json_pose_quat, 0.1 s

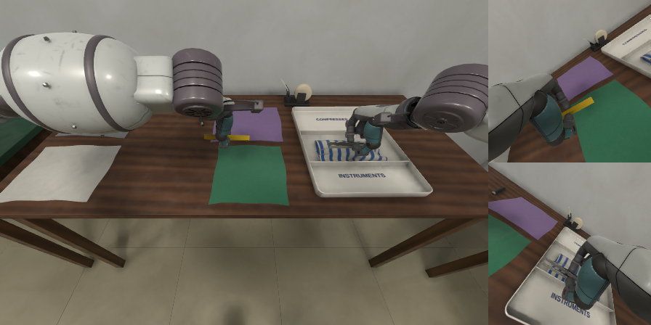R 637 -321 939, 2 1 -100, 100 2 2, 4, tips 25 40 134, 27 73 136, 8 55 80. L 645 55 956, 2 0 -100, -100 0 -2, 1, tips 25 -42 133, 27 -73 135, 9 -55 81. Base. Head 0 49. Camera 233 0 1322, 66 0 -75, 0 -100 0
{"right": {"position": [0.637, -0.321, 0.939], "rotation": [0.005, 0.700, 0.714, 0.012], "gripper": 0.004, "thumb": [0.025, 0.040, 0.134], "index": [0.027, 0.073, 0.136], "middle": [0.008, 0.055, 0.080]}, "left": {"position": [0.645, 0.055, 0.956], "rotation": [0.007, -0.707, 0.707, -0.006], "gripper": 0.001, "thumb": [0.025, -0.042, 0.133], "index": [0.027, -0.073, 0.135], "middle": [0.009, -0.055, 0.081]}, "base": [0.000, 0.000, 0.000], "head": [0.003, 0.849]}

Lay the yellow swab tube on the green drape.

{"right": {"gripper": 0.000, "thumb": [0.026, 0.044, 0.132], "index": [0.028, 0.069, 0.134]}, "left": {"position": [0.634, 0.037, 0.939], "rotation": [0.007, -0.708, 0.706, -0.005], "gripper": 0.000, "thumb": [0.025, -0.045, 0.132], "index": [0.027, -0.070, 0.134], "middle": [0.009, -0.055, 0.082]}, "head": [0.004, 0.848]}
